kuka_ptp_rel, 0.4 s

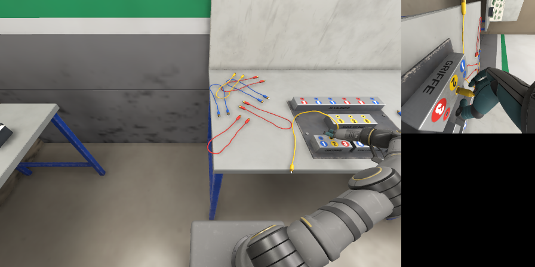R joints 67 68 23 43 36 74 -159, 505 -395 63, 68 -16 -71, 26 97 3, 20, tips 13 16 90, 14 61 92, 5 36 58. Torso joints 523. Base. Head 0 50. Camera 16 157 651, 64 0 -77, 0 -100 0

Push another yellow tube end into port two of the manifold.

PTP_REL {A1 2.83, A2 -5.28, A3 0.55, A4 6.93, A5 0.57, A6 -0.49, A7 -1.18}
GRIP(18.6)
SET_index({index_x 0.2, index_y -1.0, index_z 0.1})
SET_middle({middle_x 0.1, middle_y 0.5, middle_z 3.9})
